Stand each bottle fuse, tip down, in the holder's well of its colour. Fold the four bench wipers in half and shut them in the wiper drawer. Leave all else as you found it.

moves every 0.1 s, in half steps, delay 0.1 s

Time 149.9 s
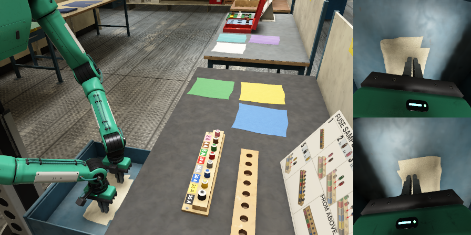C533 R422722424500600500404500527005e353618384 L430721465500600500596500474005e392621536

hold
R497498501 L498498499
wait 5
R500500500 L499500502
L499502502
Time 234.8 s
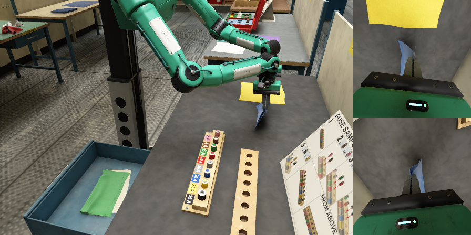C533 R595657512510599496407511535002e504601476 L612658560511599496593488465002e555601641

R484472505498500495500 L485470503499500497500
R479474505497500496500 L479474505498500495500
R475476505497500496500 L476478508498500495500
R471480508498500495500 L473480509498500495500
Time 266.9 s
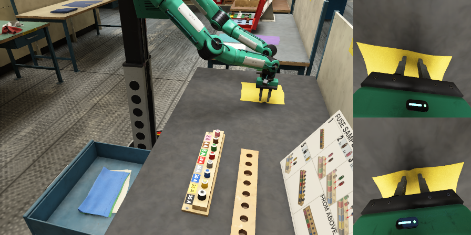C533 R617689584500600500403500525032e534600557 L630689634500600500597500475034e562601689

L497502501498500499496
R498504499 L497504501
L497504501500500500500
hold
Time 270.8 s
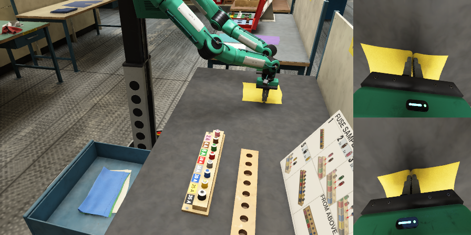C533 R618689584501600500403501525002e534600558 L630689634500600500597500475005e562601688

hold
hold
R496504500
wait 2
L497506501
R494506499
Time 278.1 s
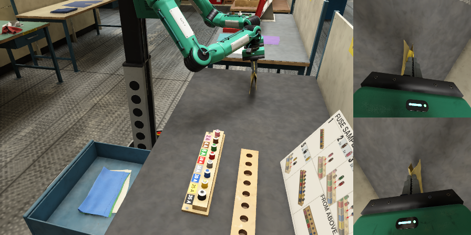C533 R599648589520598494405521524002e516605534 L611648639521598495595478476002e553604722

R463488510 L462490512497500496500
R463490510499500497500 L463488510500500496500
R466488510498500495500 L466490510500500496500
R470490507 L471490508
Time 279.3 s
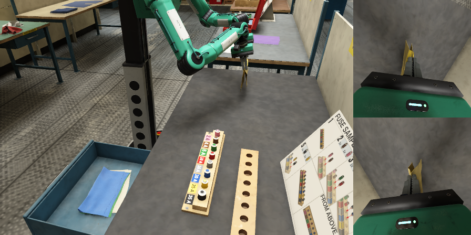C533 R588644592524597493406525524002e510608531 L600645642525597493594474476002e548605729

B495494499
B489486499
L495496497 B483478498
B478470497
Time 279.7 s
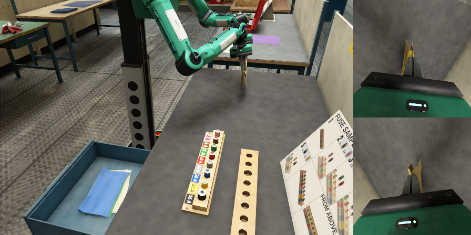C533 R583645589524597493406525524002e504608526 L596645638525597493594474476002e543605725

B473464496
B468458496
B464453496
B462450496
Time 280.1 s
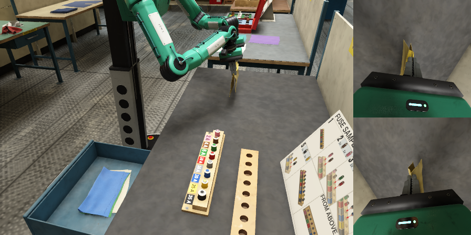C533 R565645572524597493407525525002e486608512 L579645622525597493593474474002e527605709

B460447495
B458445494
B458445495
B458446495
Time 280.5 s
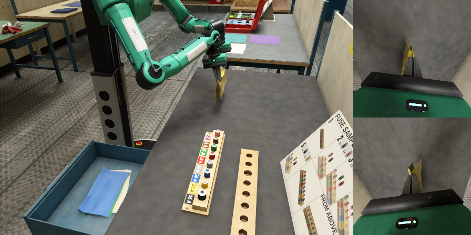C533 R542644552524597493407525527002e462608493 L556645601525597493593474473002e506605690

B460447495
B462450495
B465455496
B469459496
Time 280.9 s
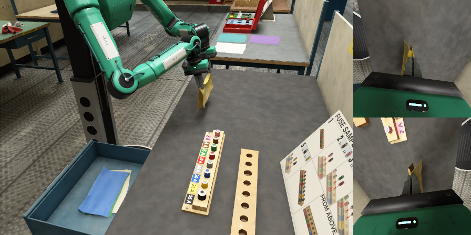C533 R520644533524597492407525528002e439608476 L534645582525597493592474472002e486605672

B474465496
B479472497
B484479498
B490487499
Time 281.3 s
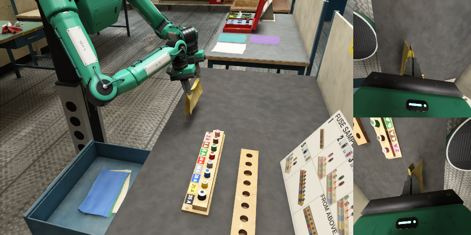C533 R507644522524597492408525529002e426608465 L522645571525597492592474471002e474605661

B495494499
B498496500
B496490501
B493481501
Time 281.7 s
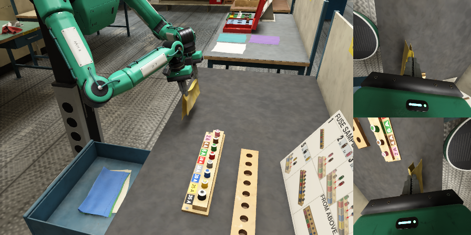C533 R505645521524597492408525529002e423608463 L520645570524597492592474471002e471605658

B490473501
B487465502
B484458502
B482453503
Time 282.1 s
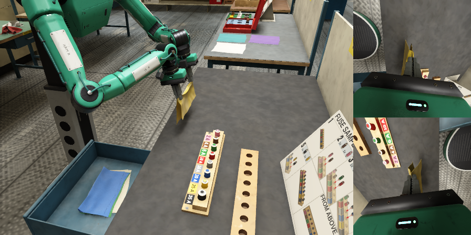C533 R495644508524597492408525529002e414608450 L510645557525597492592474471002e462605646

B480448503
B478443503
B476439503
B475436503
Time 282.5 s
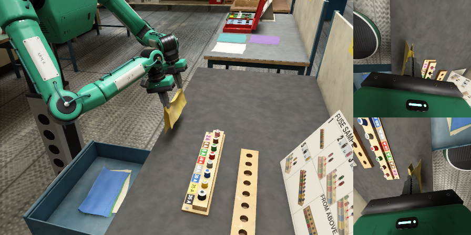C533 R481644489524597492407525528002e400608430 L495645538524597492593474472002e446605627

B475434503
B475433503
B475433503
B475434503
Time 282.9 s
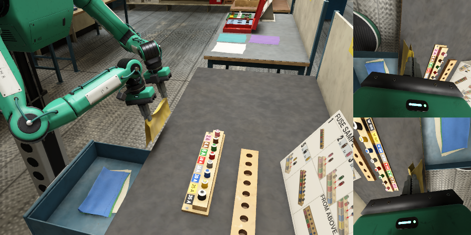C533 R463645465524597493407525527002e384608406 L477645514525597493593474473002e427605603

B475436503
B477439503
B478443503
B480447503
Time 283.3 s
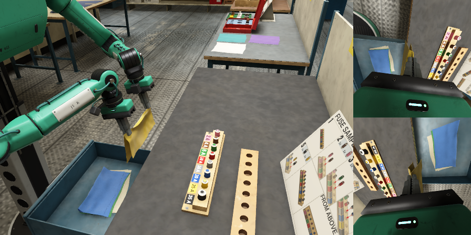C533 R447644443524597493407525526002e368608383 L461645492525597493593474474002e410605580

B482453502
B485460502
B487467502
B490474501
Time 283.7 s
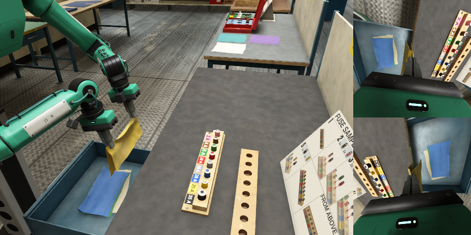C533 R437644427524597493407525525002e358608368 L450645477525597493593474474002e399605565

B493481501
B496489500
hold
hold
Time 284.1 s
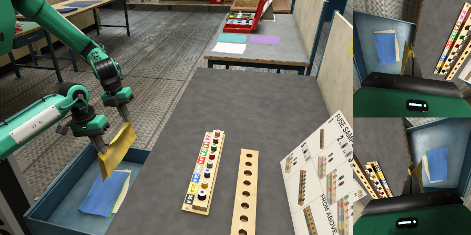C533 R433644423524597493407525525002e355608363 L447645472525597493593474474002e395605560

hold
hold
hold
hold
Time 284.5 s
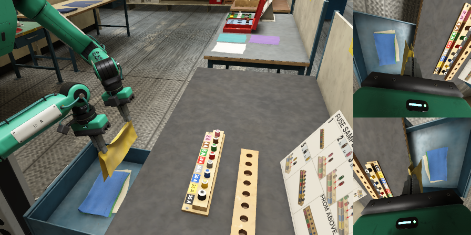C533 R434644424524597493407525525002e355608363 L447645473525597493593474474002e395605560

hold
hold
R497508501500498500500 L497508501500498500500
R496518500501498498500 L493518501500496500500
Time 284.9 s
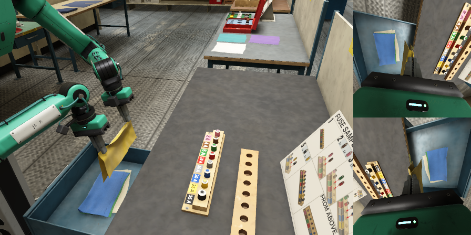C533 R434645423524597493406525525002e355608363 L447646473525597493593474475002e395605560

R494530499501498498500 L489526499
R492538498500496500500 L487534498501498498500
R492548498498496499500 L487544500499496497500
R494554499499496497500 L487550500498496499500
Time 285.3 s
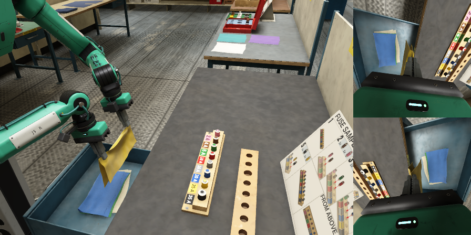C533 R433654423525597494406526523002e352609363 L445653473526596494594474477002e392608560

R494558499501496498500 L485554499500496500500
R492558498500496500500 L485554499500496500500
R492558498500496500500 L485554499500496500500
R492556498500496500500 L485554499500496500500
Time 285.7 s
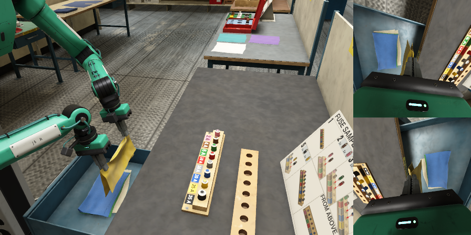C533 R432666423525597494405526520002e348611363 L442665472525597495595474480002e388611559

R492558498500496500500 L485554499500496500500
R491558500501496498500 L485554499501496498500
R491556500501496498500 L484554501499496497500
R492552498500496500500 L487550500498496499500
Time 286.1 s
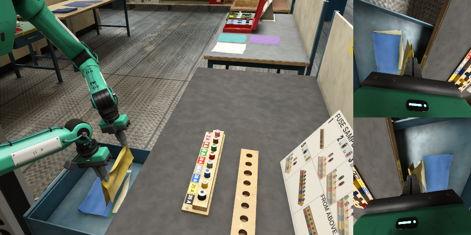C533 R430679422526597495405526517002e346613365 L439678472526596496595474483002e384613557

R494546499500496500500 L489542499
R496538498 L494536499500498500500
R498530499 L496530500
R497524501 L496524500
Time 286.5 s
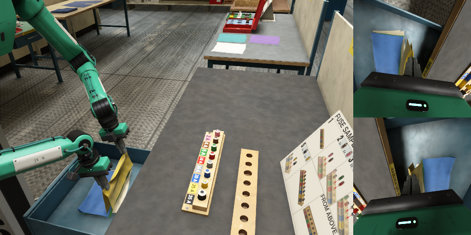C533 R430688422525597496405526515002e345614367 L438686472526597496595474485002e381615555

R491518504 L493518501
R485514503500502500500 L489514503500502500500
R479510505500504500500 L485510503500504500500
R477510506500504500500 L484508505500504500500
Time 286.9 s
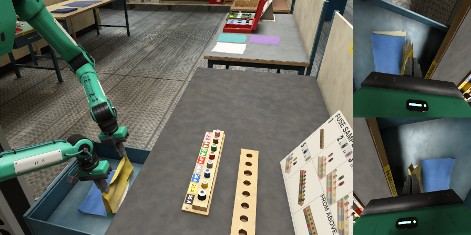C533 R427692423525597496405526517002e343615368 L436690473525597495595474483002e380616555

R477508506500504500500 L484510505500504500500
R478510504500504500500 L486510506500504500500
R482512504 L489514503
R489516503 L493518501
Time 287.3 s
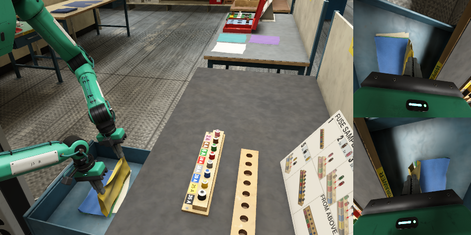C533 R423695424525597495405525519002e340616369 L433693474525597495595474481002e379616557

R495516502 L496522500
R497518501498502499500 L497524501
R497518501 L497524501
R496518500 L496522500501502498500
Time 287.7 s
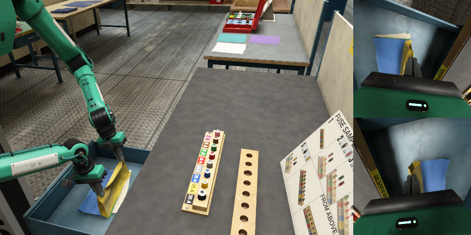C533 R422699424525597494405526520002e340617371 L433698474525597495595474481002e378617555

R493516501501500498500 L493520501
R487516503 L487518503
R482514504 L484516505
R481514506500500500500 L481516506
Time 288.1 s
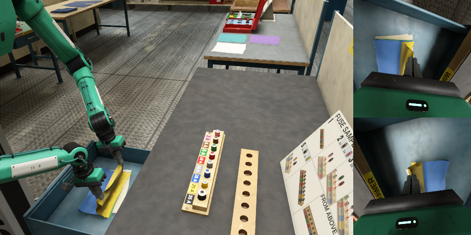C533 R420703425525597494406526520002e339618371 L431702474526597495594474480002e376618554

R481514506 L481514506
R479514505 L479514505499500502500
R479514505501500503500 L479516505
R479516505 L478516507
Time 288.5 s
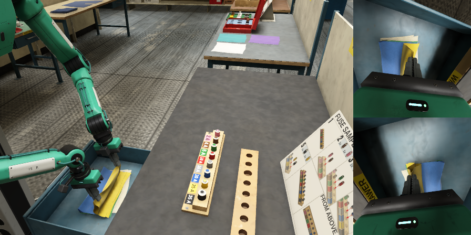C533 R416706426525597495405525520002e336619372 L427706475525597494595475480002e374618555

R481516506 L481514506502500501500
R479514505 L481514506501500503500
R479514505501500503500 L479516505
R479514505 L479516505
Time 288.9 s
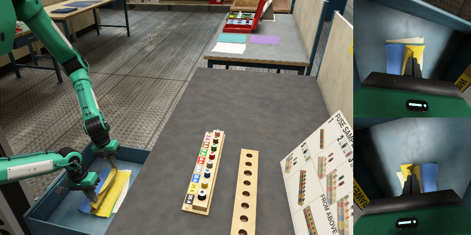C533 R412710427523597495405524520002e334620373 L423710476523597495595476480002e372619555

R480514508 L479514505501500503500
R478514507499500502500 L479514505
R479512505501500503500 L479512505
R479510505501500503500 L478512507501500503500
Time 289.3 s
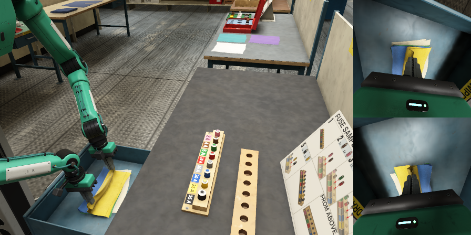C533 R408713428522598495405522520002e333621374 L419713477522597495595477480002e370620555

R478510504501500503500 L478510507
R477510506501500503500 L477510506501500503500
R479510505501500503500 L479508505
R482508504 L484508505501500503500
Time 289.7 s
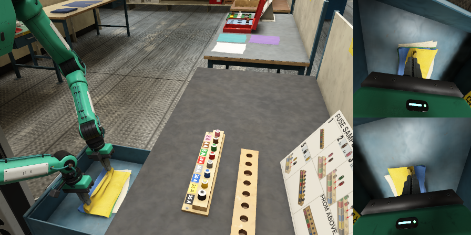C533 R403715429519598496404520520002e331621375 L414715479520598496596480480002e368620556

R487504504 L487506504
R490502502 L490502502
R495502502499500502500 L495500502
L497500501
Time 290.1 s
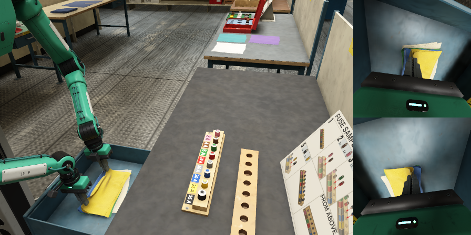C533 R401716430519598496404519520002e330622375 L412716479519598496596481479002e367620556

L497500501
hold
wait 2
R497498501501500498511 L498498499500500500511
hold
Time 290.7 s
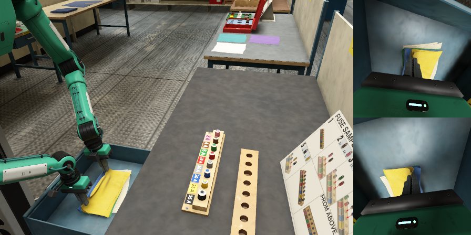C533 R401716430518598496404519520002e330622375 L412717479519598496596481479006e367620556

R498498499500500500500
L499498502
R498500499500500500511 L499498502500500500511
hold
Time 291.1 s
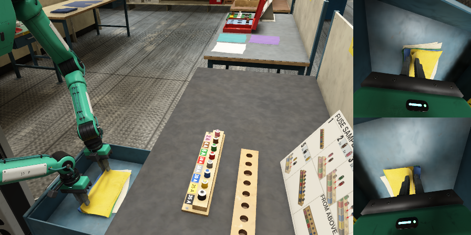C533 R401716430519598496404519521023e330622375 L412716479519598496596481479022e367620556

hold
hold
R499498502500500500508 L498498499500500500508
hold
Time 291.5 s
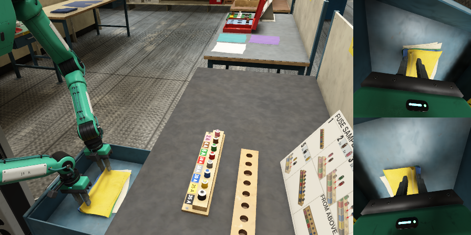C533 R401716430519598496404519521032e330622375 L412716479519598496596481479032e367620556

hold
R498498499
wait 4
R497492501 L499494502
R496480500 L497486501
R496466500 L495474502
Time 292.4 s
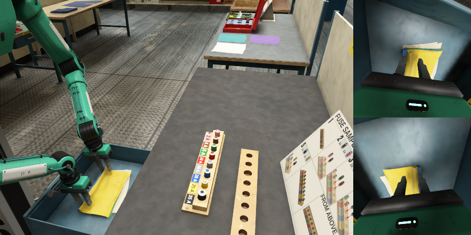C533 R401715430519598496404519521032e329621374 L412716479519598496596481479032e367620557

R495456502 L495466502
R492448503501500498500 L495460502
R492444503502502496500 L497456501499500502500
R492440503500506496500 L499454502501502503500
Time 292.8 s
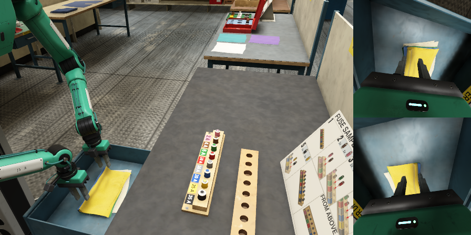C533 R400706430519598496404520521032e327620370 L411708480519598496596481479032e367619561

R490440502498506495500 L502454501501504503500
R488444505498506495500 L503454499501504503500
R485450508499506497500 L504454500500504504500
R478460513498504495500 L505454503502504505500
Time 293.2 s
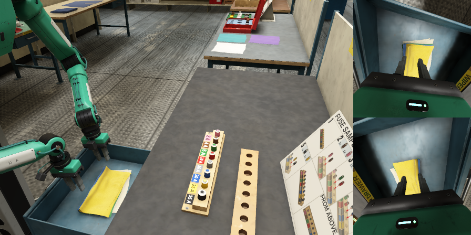C533 R398693431523597495406523525032e323620367 L412699480516599496596483477032e369617564

R470472518497502489500 L504456505503504504500
R462484526497502485500 L505456507501504503504
R456492529495500484500e470506507 L508458511501502503500
R453496530495500484500 L510460516500502504506
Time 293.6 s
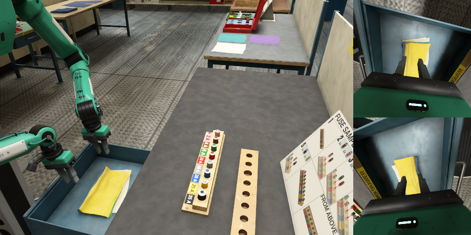C533 R391688435531595493409531526032e317621368 L414689481513599496596486474036e373614567

R453500530495500484500 L512462520502500505500
R452500532495500484500 L514462521503500504505
R451500534495500484500 L513462522503500504500
R450498533495500484500 L512462524500500504505
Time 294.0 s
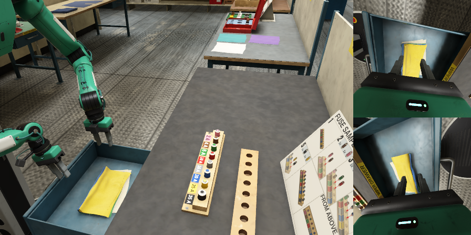C533 R381688442542590489413543524032e309622371 L416681485510599497596489474047e376611571

R451498531495500484500 L512464524500500504500
R451500529495500484500 L513464522501500503506
R452500532497500485500 L513464522503500504500
R453500530497500485500 L513464522503500504505
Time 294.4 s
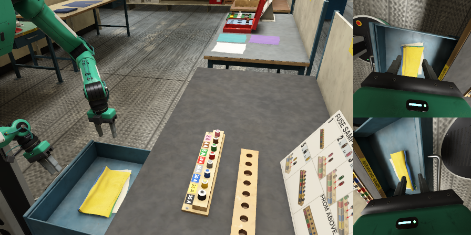C533 R371688449552584486419554523032e301623376 L419673490507600497596492474058e378607576

R453502530495500484500 L513462522502500505500
R456510529495500484500e480502526 L515462523500500504505
R463518528497500485500 L514464525501500503500
R471528526497500487500 L513464522503500504506
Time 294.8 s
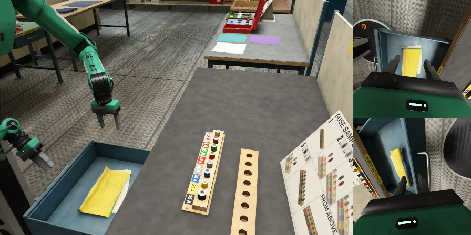C533 R362690455562577483426564521032e296623381 L423666495504600498596496474068e381603580

R474538525497500489500 L513462522502500505500
R478540520497500489500 L512464520500500504504
R482538518498500490500 L511468519501500503500
R486532515499500493500 L508474515
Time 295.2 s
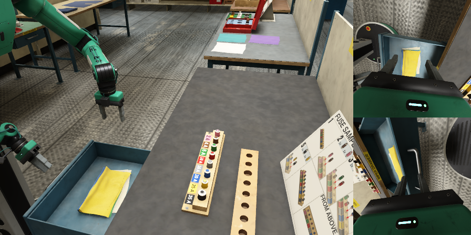C533 R357698460568571481432570519032e294625389 L426658500501600499596499473078e383599583

R487526512498500495500 L505480512502500501500
R492516507500500496500 L503486508
hold
R498500499500500500500 L498496499500500500503
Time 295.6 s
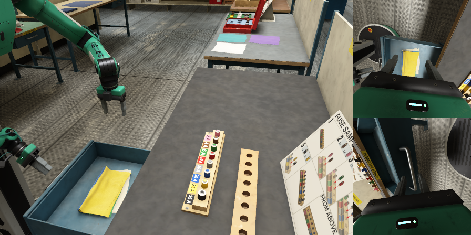C533 R355703462571568481435573519032e294625392 L427654503500600500596500473078e384598585

hold
hold
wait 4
R499500497 L497500496
hold
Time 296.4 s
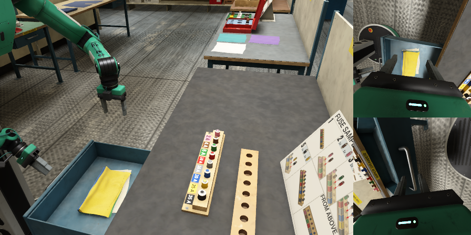C533 R355703462571568481434573519032e294625392 L427654503500600500596500473081e384598585

hold
hold
R504504497
R509510496
R516516495
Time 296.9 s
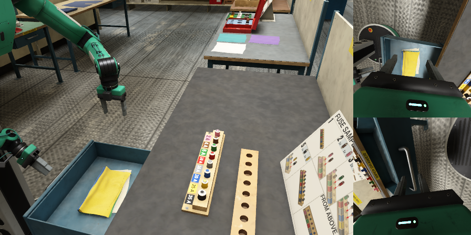C533 R356703462571568481434573519032e295625392 L427655502500600500596500473081e384598584

R522520493
R524522492498500499500
R525524490
R524524492
